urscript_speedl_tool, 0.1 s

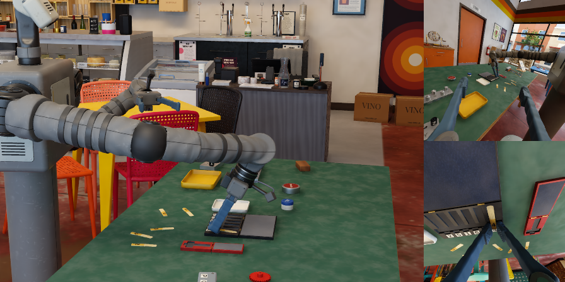R 13 637 1593, -45 89 7, -14 0 -99, 11. L -186 414 2185, 42 7 -91, -90 -5 -42, 124. Camera 659, 0 24 97, 100 0 0

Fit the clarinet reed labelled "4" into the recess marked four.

speedl(in_tool([0.000, 0.000, 0.000, 0.00, 0.00, 0.00]), a=5) # right
rq_move(202) # right
speedl(in_tool([0.000, 0.000, 0.000, 0.00, 0.00, 0.00]), a=5) # left
rq_move(0) # left
